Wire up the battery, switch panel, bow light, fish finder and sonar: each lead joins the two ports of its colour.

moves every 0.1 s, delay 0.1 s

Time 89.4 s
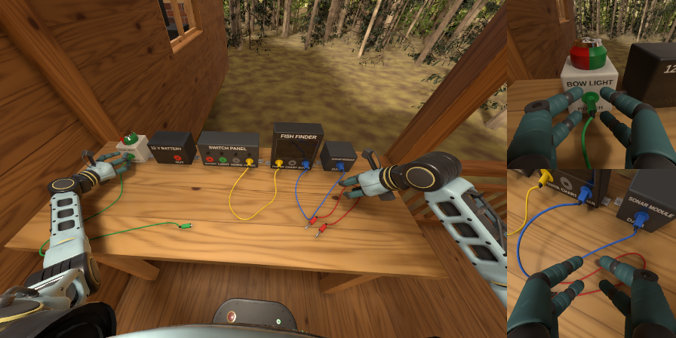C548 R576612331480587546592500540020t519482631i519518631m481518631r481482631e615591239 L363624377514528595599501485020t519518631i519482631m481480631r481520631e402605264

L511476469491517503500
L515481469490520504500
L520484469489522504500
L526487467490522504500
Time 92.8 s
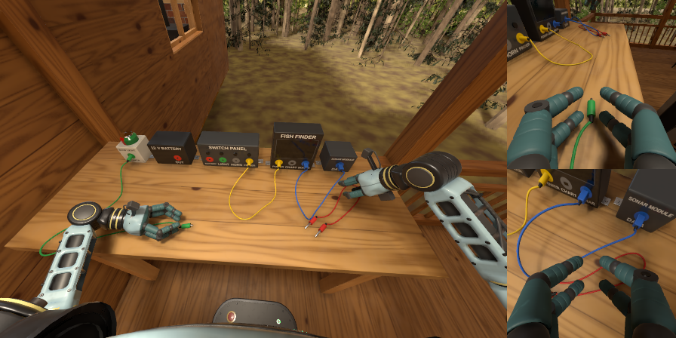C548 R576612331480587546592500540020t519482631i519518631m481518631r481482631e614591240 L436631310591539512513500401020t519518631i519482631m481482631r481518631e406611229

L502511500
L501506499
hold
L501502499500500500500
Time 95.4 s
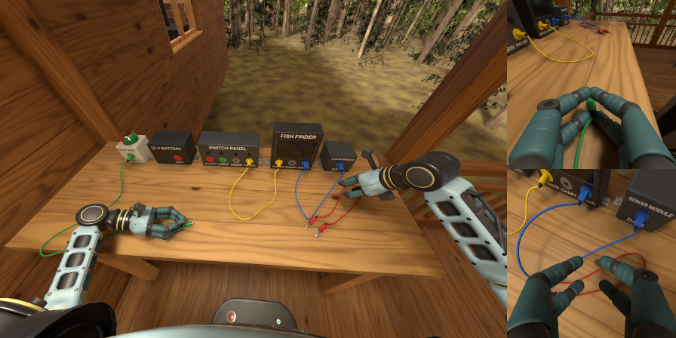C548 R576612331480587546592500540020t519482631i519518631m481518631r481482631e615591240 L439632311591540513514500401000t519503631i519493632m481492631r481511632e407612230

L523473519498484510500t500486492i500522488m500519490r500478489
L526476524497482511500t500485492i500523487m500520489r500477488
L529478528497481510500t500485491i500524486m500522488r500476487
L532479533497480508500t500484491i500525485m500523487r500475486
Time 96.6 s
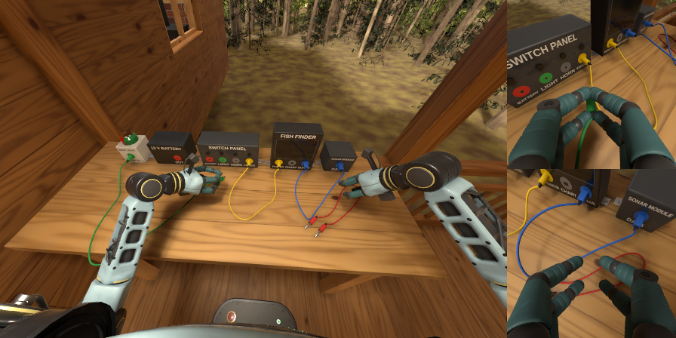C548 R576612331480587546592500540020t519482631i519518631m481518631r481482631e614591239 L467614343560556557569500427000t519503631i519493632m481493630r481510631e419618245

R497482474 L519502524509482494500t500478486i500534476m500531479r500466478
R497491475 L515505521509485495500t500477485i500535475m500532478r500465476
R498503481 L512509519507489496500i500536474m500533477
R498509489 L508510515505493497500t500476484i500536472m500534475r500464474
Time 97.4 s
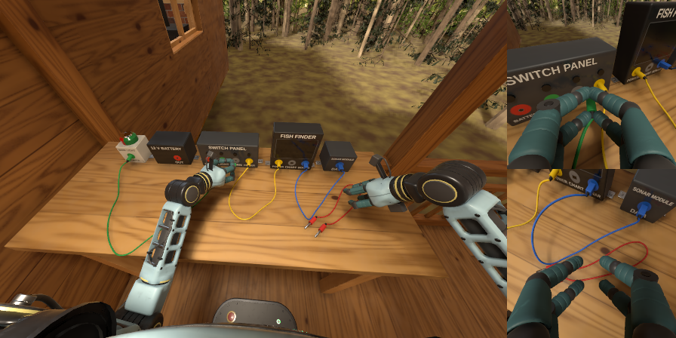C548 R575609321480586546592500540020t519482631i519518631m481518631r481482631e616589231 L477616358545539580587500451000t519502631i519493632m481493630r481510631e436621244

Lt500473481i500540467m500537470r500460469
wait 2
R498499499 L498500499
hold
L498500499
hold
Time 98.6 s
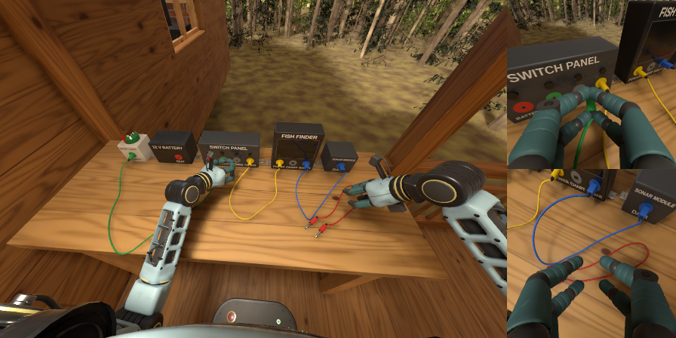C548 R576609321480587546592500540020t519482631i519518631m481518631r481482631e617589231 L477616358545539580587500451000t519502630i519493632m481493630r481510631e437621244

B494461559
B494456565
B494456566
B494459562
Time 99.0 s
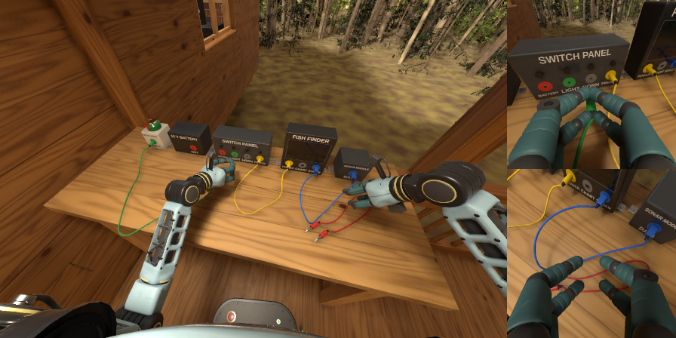C548 R575609322480586546592500540020t519482631i519518631m481518631r481482631e616589232 L477616359545539580587500451000t519502630i519493632m481493630r481510631e436621244

B495466552
B496475538
B498486522
hold
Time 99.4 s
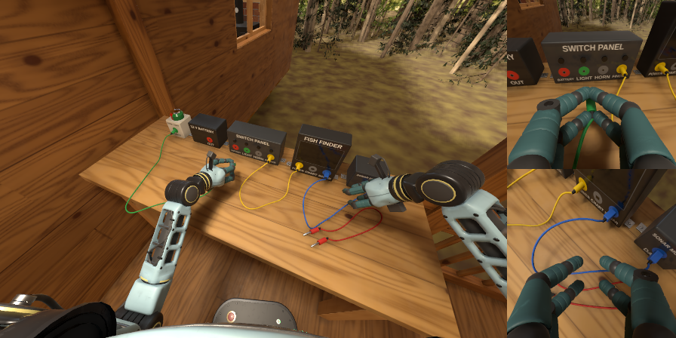C548 R575609322480586546592500540020t519482631i519518631m481518631r481482631e615589232 L476616359545539580587500451000t519502630i519493632m481493630r481510631e435621244

hold
hold
hold
hold
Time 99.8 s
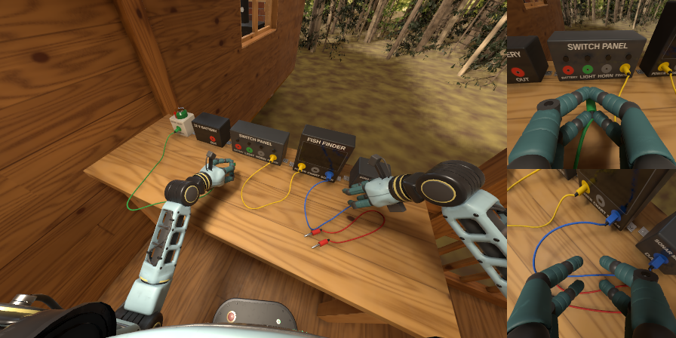C548 R575609321480587546592500540020t519482631i519518631m481518631r481482631e616589231 L477616359545539580587500451000t519502630i519493632m481493630r481510631e436621244

hold
hold
hold
L504503510
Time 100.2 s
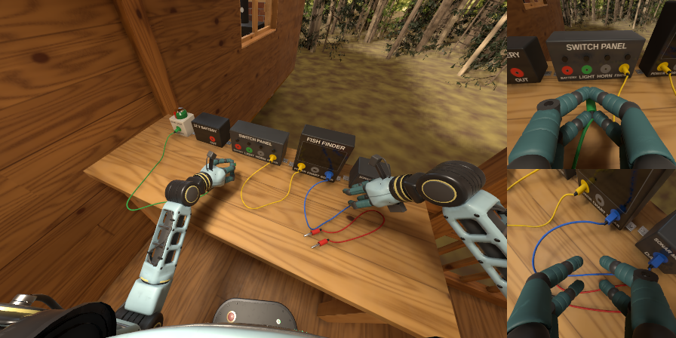C548 R575609321480586546592500540020t519482631i519518631m481518631r481482631e616589231 L477616359545539580587500451000t519502630i519493632m481493630r481510631e436621244

L509506521
L515511532
L517514537
L517516537
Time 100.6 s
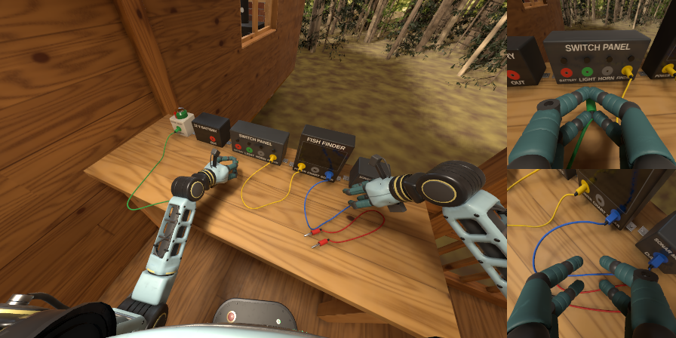C548 R575609321480586546592500540020t519482631i519518631m481518631r481482631e616589232 L479618365545539580587500451000t519502630i519493632m481493630r481510631e438621249

L515515533
L511512526
L508509520
L505505512
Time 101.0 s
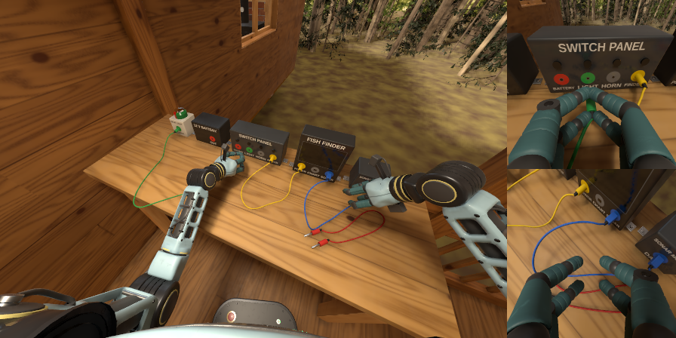C548 R575609321480587546592500540020t519482631i519518631m481518631r481482631e616589231 L484623375545539580587500451000t519502630i519493632m481493630r481510631e442619259

hold
hold
hold
hold
Lt500501497i500508494m500525485r500473484
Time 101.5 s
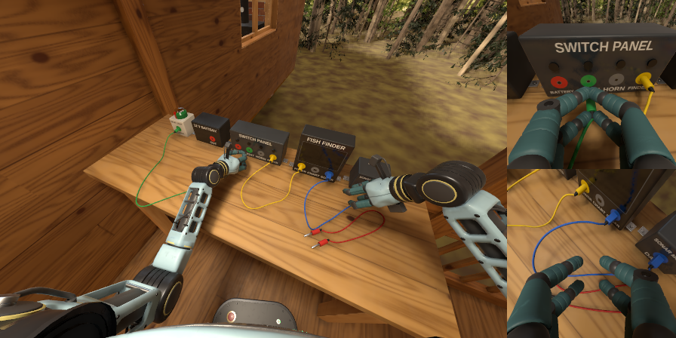C548 R575609321480587546592500540020t519482631i519518631m481518631r481482631e616589231 L486625379545539580587500451000t519502630i519493632m481493630r481510631e443618262

Lt500514500i500493499
Lt500515501
Lt500513501i500491500
Li500491501
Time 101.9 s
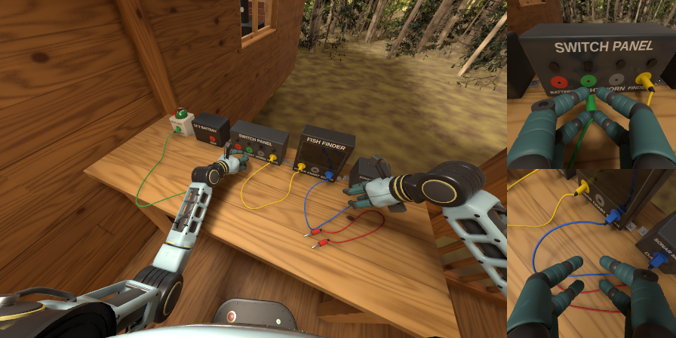C548 R575609321480587546592500540020t519482631i519518631m481518631r481482631e616589231 L486625380545539580587500451011t519515631i519488630m481493630r481510631e443618262

Lt500503500i500493501m500521489r500480490
hold
hold
hold
L502501506501501499500
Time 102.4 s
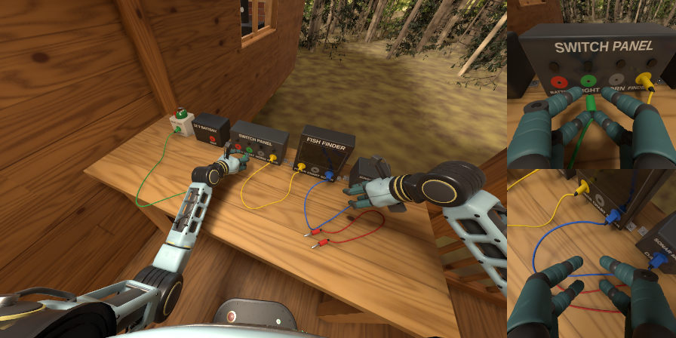C548 R575609321480587546592500540020t519482631i519518631m481518631r481482631e616589231 L486625379545539580587500451023t519520631i519481631m481493631r481510632e443618262

L504501512503502499500
L505501515504502498500
L505501513
L503500508502501499500
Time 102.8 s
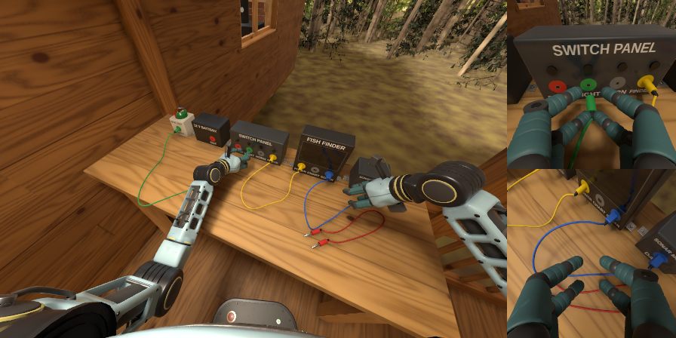C548 R575609321480587546592500540020t519482631i519518631m481518631r481482631e616589231 L488626383547537580586500449023t519520631i519481631m481493631r481510632e443617265

L501499503
hold
hold
hold
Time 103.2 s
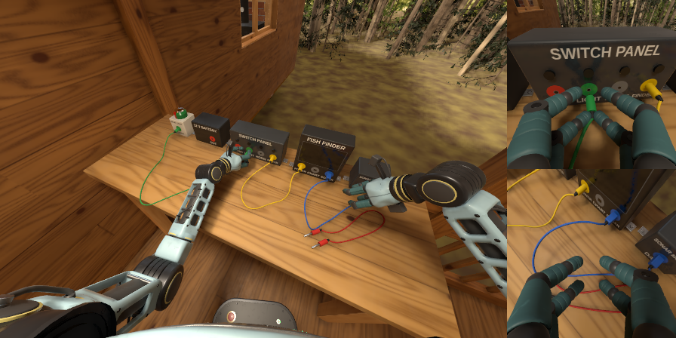C548 R575609321480586546592500540020t519482631i519518631m481518631r481482631e616589231 L489626385548535580586500449023t519520631i519481631m481493631r481510632e443616267

hold
L500499501
L501498503
L502498505
L502499506
L502500506
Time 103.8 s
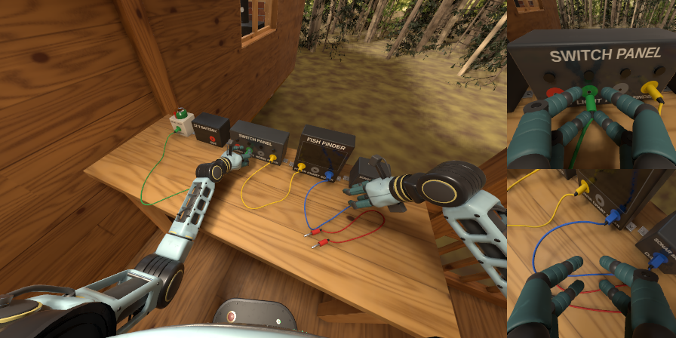C548 R575609321480587546592500540020t519482631i519518631m481518631r481482631e616589231 L489625386548535580586500449023t519520631i519481631m481493631r481510632e443615268

L502499505
L502499505
L502500506
L503500507
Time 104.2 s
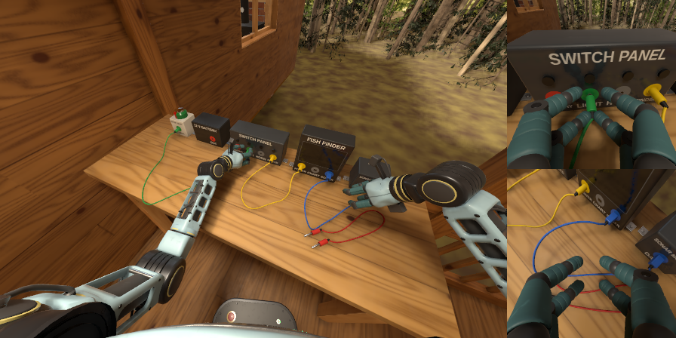C548 R575609321480586546592500540020t519482631i519518631m481518631r481482631e616589232 L490625388548535580586500449023t519520631i519481631m481493631r481510632e444614270

L503500508
L504500509
L504500508
L504500507
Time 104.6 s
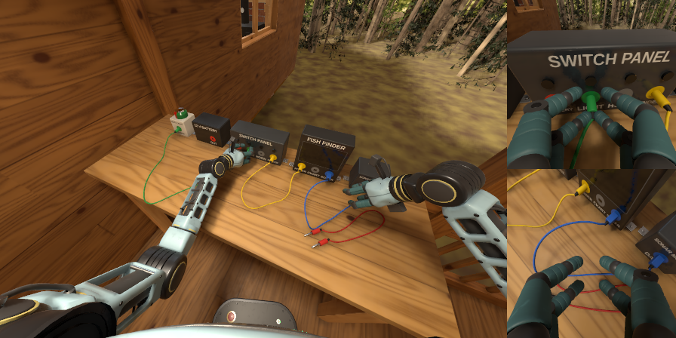C548 R575609322480586546592500540020t519482631i519518631m481518631r481482631e616589232 L491625390548535580586500448023t519520631i519481631m481494630r481511632e444613273

hold
hold
hold
L502500503
L500500499
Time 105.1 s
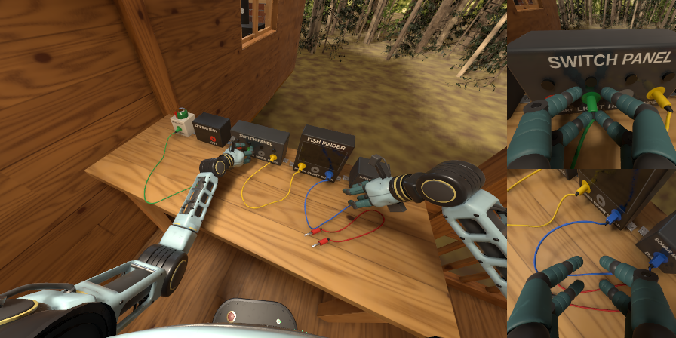C548 R575609322480586546592500540020t519482631i519518631m481518631r481482631e616589233 L491625391548536580586500449023t519520631i519481631m481494629r481512632e445613274

L499500497
L499500495
hold
hold
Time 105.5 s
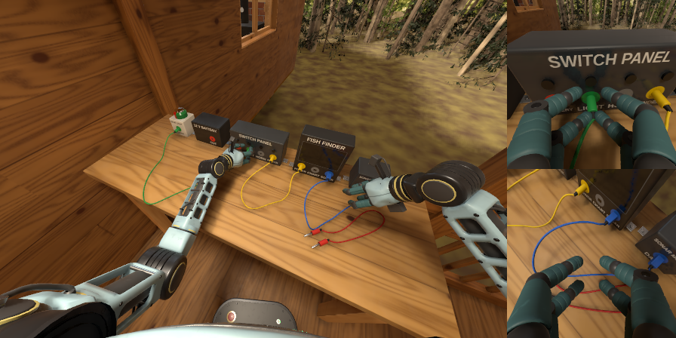C548 R575609322480587546592500540020t519482631i519518631m481518631r481482631e616589231 L490625389548535580586500449023t519520631i519481631m481494630r481512632e444614271

L499500497
hold
hold
R494501491501496502500 L499500498t500498500i500501500m500486501r500508499
R490503484502491504500 L498498498m500484501r500509499
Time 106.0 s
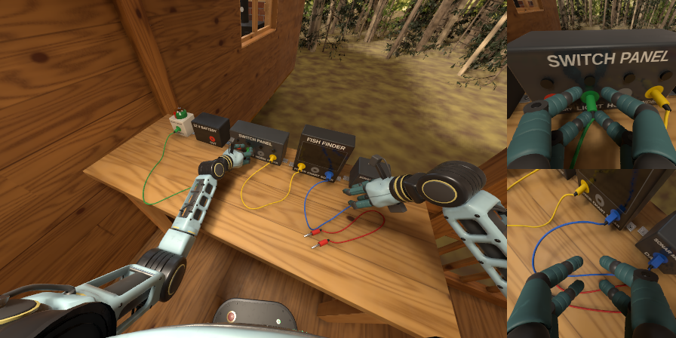C548 R575609321480587546592500540020t519482631i519518631m481518631r481482631e616589231 L490625389548535581586501449023t519520631i519481631m481494630r481511632e444614270

R488504480504486507500 L494491494m500483501r500510499
R489504482505482508500 L488482488499500500500i500501500m500492500r500505500
R491505484505481509500 L480474478496500503500m500501500r500500501
R492505485505480509500 L473469469491501506500r500498500
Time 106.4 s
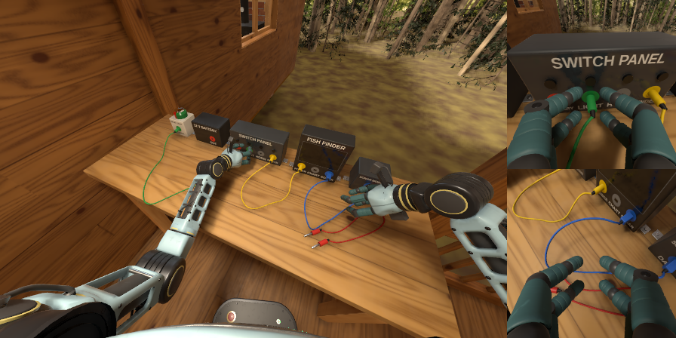C548 R572610317470584546587504550020t519482631i519518631m481518631r481482631e613592224 L490624388548535580586500449021t519518631i519481631m481479631r481520631e443615269

R492506485505480509500 L465468461487501508500
R492506486505480509500 L459471457484501510500m500502500e474502495
R492506486505480510500 L454475455483500510500
R493506487505480510500 L452479455483500510500
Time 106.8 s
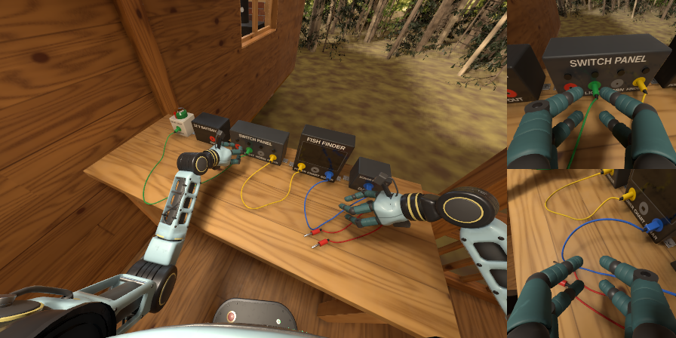C548 R569612311449576540570509571020t519482631i519518631m481518631r481482631e609596218 L479613376546548575585501448020t519518631i519482631m481481631r481518631e438616266

R493507487505480509500 L449483455484501509500
R493508488505480509500 L448487456484501509500
R494508488505480509500 L447492457484501510500
R494508489505480509500 L446496458484501510500
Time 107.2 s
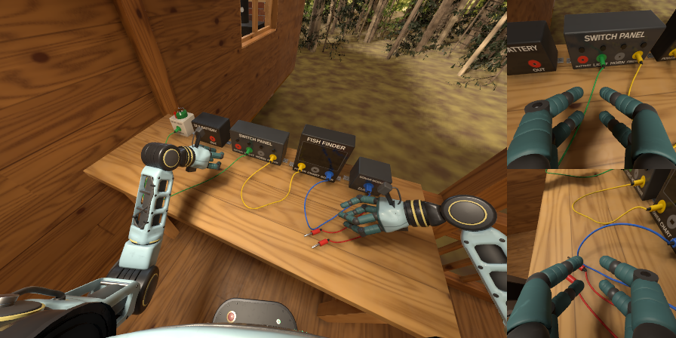C548 R567614307434568532552511584020t519482631i519518631m481518631r481482631e607598217 L464608362540564566585500447020t519518631i519482631m481482631r481518631e428616264

R495508489505480509500 L448501462483501510500
R496509490505480509500 L452506467483501510500e467489497
R496508491505480510500 L462513475486501509500e466488494
R497509492505480510500 L473517482489500507500e472491491
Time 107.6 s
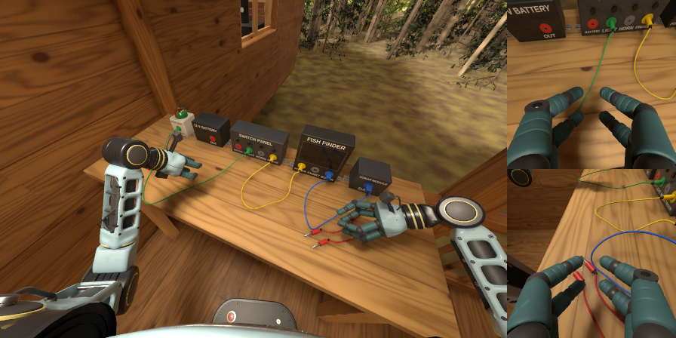C548 R565617303420557517527510596020t519482631i519518631m481518631r481482631e606600219 L445608348532580550584500446020t519518631i519482631m481482631r481518631e418614263

R497509493505480509500 L484514490
R498509493504481509500
R498509494504482508500 L498502498
R499509495504483508500e502499520
